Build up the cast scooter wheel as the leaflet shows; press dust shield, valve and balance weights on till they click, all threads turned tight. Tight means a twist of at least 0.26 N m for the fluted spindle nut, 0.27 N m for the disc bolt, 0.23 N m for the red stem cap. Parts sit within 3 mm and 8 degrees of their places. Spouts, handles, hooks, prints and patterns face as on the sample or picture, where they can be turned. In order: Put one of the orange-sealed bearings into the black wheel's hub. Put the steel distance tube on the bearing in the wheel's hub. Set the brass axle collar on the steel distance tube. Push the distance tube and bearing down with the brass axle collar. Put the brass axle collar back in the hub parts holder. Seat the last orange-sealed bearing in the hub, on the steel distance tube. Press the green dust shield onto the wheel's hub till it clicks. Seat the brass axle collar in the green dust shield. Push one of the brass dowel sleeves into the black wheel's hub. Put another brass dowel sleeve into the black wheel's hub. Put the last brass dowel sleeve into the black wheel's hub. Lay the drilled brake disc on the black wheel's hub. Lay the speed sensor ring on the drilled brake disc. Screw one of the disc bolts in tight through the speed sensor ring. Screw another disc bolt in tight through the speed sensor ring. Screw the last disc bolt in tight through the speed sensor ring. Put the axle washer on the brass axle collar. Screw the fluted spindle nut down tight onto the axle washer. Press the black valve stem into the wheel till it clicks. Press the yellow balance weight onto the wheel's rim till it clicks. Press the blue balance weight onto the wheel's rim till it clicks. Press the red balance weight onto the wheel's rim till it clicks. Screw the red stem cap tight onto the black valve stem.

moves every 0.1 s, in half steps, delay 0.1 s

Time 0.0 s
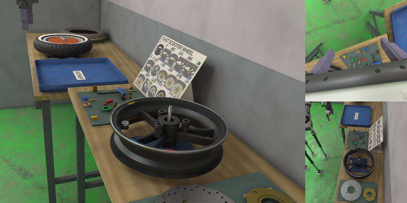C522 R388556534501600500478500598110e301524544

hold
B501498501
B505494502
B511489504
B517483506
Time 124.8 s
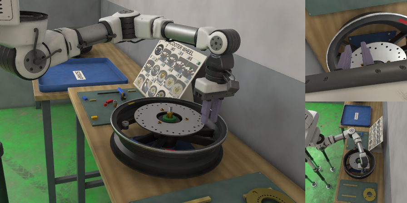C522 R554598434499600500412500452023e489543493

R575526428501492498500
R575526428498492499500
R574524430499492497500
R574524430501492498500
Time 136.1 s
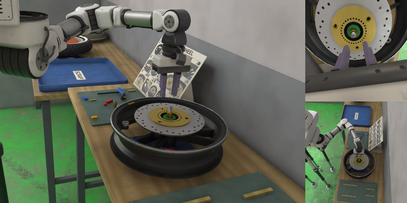C522 R518590471501600500410501456031e441543523

R437526581499478502500
R438526579499478502500
R438526579502478501500
R440524580502480501500
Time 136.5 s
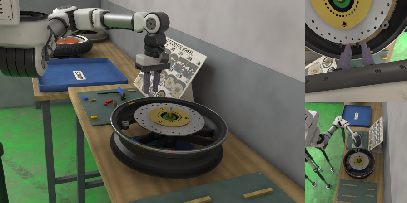C522 R504596488500600500419500441024e419547525

R440524580500480500500
R440528580500478500500
R441534576502478501500
R447550567502482501500
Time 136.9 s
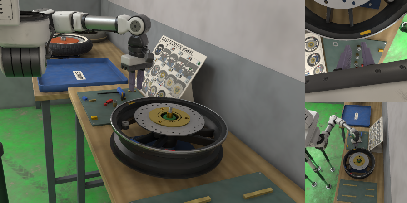C522 R490602506501600500430500429024e399551523

R455566556500486500500
R471576538500490500500
R485576522500494500500e483544494
R495558509e497536497
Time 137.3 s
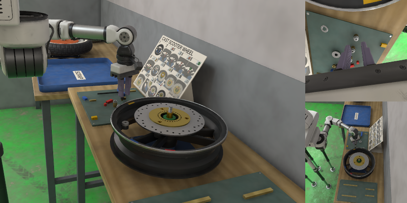C522 R482617516500600500437500422024e391560521

R499536504
R500516500
hold
R500500500
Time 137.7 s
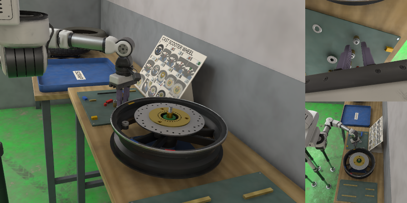C522 R481624517500600500437500422024e390562520

hold
R500500500
R500506500
R500516500
R500524500
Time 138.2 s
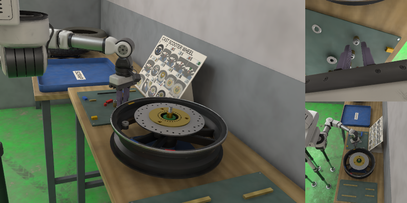C522 R481625517500600500437500422024e390563520

R500528500
R501522498
R500514500
R500506500
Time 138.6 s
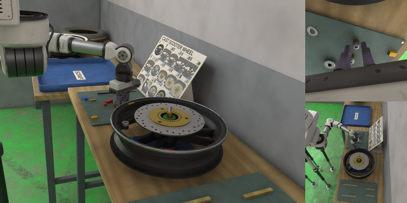C522 R481630517500600500437500422024e391565520

hold
R500500500500500500476
hold
hold
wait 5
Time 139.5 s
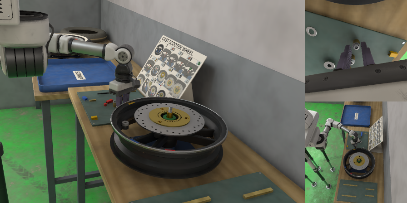C522 R481630517500600500437500422011e391565520

hold
hold
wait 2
R500486500
R500472500
